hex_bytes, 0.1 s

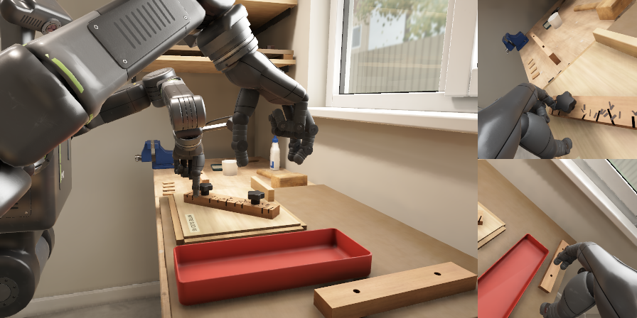R 44 76 442, 0 100 0, 94 0 35, 66, tips 15 6 124, 24 88 126, 6 87 125, -10 40 66, -21 39 60. L -109 222 789, 0 100 0, 14 0 -99, 34, tips 15 -15 124, 14 -83 125, 6 -43 74, -10 -40 66, -21 -39 60. Base. Camera 332, 0 18 98, 100 0 0

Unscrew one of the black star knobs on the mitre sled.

7FA7FA8008008008004DD80080080080080080080080080080080080080080080082B83A7FF8047FA865B1480080080080380F801800800800800800800800800800800800800
